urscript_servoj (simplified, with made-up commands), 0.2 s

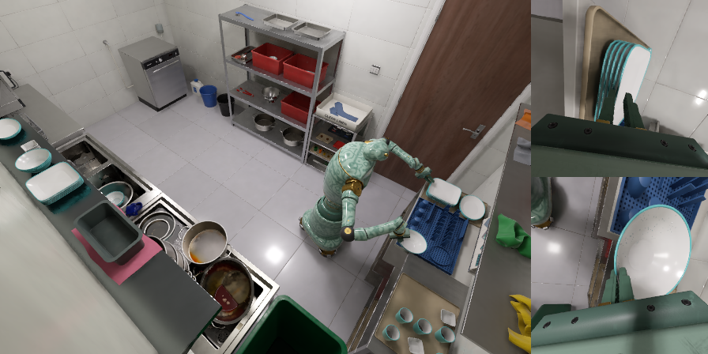R joints 64 77 -39 120 117 -100 137, 479 -350 986, 35 19 -92, 85 34 40, 2. L joints 35 65 -34 101 44 -33 -48, 627 396 877, 87 -13 -47, 46 -7 88, 16. Torso joints 253. Base. Camera 98 -1433 2499, -31 56 -76, 87 49 1
right: servoj([1.1171, 1.3520, -0.6798, 2.0964, 2.0410, -1.7418, 2.3993])
right: rq_move(249)
left: servoj([0.6077, 1.1279, -0.5981, 1.7606, 0.7733, -0.5731, -0.8294])
left: rq_move(219)
set_torso([0.253])
set_base([0.000, 0.000, 0.0000])

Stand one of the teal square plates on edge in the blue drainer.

right: servoj([1.1151, 1.3543, -0.6779, 2.0979, 2.0390, -1.7357, 2.3964])
right: rq_move(255)
left: servoj([0.6309, 1.1111, -0.6113, 1.7402, 0.7828, -0.5778, -0.8453])
